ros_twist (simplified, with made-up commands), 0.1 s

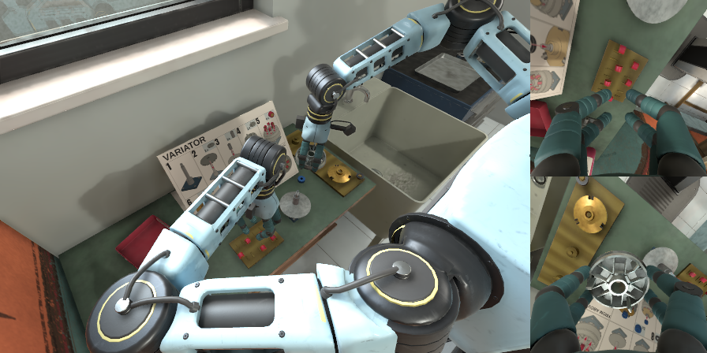R 433 -23 143, 0 -1 -100, -62 79 -1, 69, tips 19 -43 131, 19 42 131, -19 42 131, -19 -43 131. L 356 219 106, -6 12 -99, -89 -46 -1, 18, tips 19 17 131, 19 -17 131, -19 -17 131, -19 17 131. Base. Camera 99 391 684, 50 -38 -78, -59 -80 1

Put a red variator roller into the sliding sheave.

right_twist: {linear: {x: -0.110, y: 0.173, z: 0.001}, angular: {x: 0.00, y: 0.00, z: 0.00}}
right_gripper: {position: 0.055}
right_thumb: {thumb_x: 0.000, thumb_y: 0.000, thumb_z: 0.000}
right_index: {index_x: 0.000, index_y: 0.000, index_z: 0.000}
right_middle: {middle_x: 0.000, middle_y: 0.000, middle_z: 0.000}
right_ring: {ring_x: 0.000, ring_y: 0.000, ring_z: 0.000}
left_twist: {linear: {x: -0.016, y: 0.154, z: -0.083}, angular: {x: 0.16, y: 0.06, z: -1.16}}
left_gripper: {position: 0.018}
left_thumb: {thumb_x: 0.000, thumb_y: 0.000, thumb_z: 0.000}
left_index: {index_x: 0.000, index_y: 0.000, index_z: 0.000}
left_middle: {middle_x: 0.000, middle_y: 0.000, middle_z: 0.000}
left_ring: {ring_x: 0.000, ring_y: 0.000, ring_z: 0.000}
cmd_vel: {linear: {x: 0.000, y: 0.000}, angular: {z: 0.00}}
